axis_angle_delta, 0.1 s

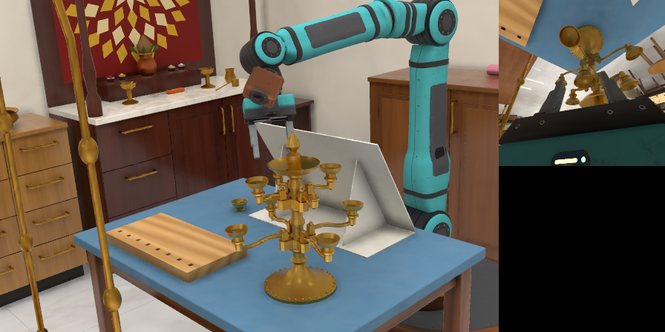R 587 249 275, 9 44 -89, -98 19 0, 66. Base. Camera 1002 1486 642, -27 -92 -29, -95 30 -7

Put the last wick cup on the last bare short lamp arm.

position: 0.8 -6.5 -1.4; rotation: -0.85 -0.52 -0.01 3.3
base: 0.0 0.0 0.0
